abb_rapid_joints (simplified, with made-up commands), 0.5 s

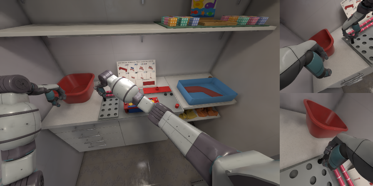R joints 61 -2 -51 68 34 -68 8, 775 237 971, -1 0 -100, 75 66 -1, 22, tips 21 35 153, 30 78 154, 6 77 154. L joints 29 29 15 113 33 -102 -1, 616 459 1091, -1 0 -100, -100 1 1, 43, tips 21 -26 153, 30 -89 155, 6 -90 154. Torso joints 564. Base. Head -8 42. Camera 117 -11 1551, 74 -10 -67, -14 -99 0
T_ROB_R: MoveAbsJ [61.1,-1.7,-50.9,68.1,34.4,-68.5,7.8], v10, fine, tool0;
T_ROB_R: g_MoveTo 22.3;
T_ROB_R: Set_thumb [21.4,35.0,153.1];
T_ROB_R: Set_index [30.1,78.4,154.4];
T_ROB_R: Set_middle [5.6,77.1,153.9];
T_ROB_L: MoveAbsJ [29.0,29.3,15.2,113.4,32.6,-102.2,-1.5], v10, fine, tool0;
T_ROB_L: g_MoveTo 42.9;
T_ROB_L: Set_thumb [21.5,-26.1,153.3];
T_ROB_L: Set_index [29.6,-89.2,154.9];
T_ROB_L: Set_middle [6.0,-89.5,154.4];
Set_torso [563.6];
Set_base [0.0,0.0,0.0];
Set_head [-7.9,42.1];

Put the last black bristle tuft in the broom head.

T_ROB_R: MoveAbsJ [65.8,-1.7,-49.0,72.0,36.8,-75.7,9.6], v200, fine, tool0;
T_ROB_R: g_MoveTo 7.7;
T_ROB_R: Set_thumb [22.4,44.9,150.9];
T_ROB_R: Set_index [29.8,71.1,152.5];
T_ROB_R: Set_middle [5.8,73.6,152.4];
T_ROB_L: MoveAbsJ [28.9,29.3,15.2,113.4,32.6,-102.1,-1.5], v10, fine, tool0;
T_ROB_L: Set_thumb [21.6,-26.0,153.3];
T_ROB_L: Set_index [29.6,-89.4,155.0];
T_ROB_L: Set_middle [6.0,-89.5,154.5];
Set_base [-0.1,0.0,0.0];
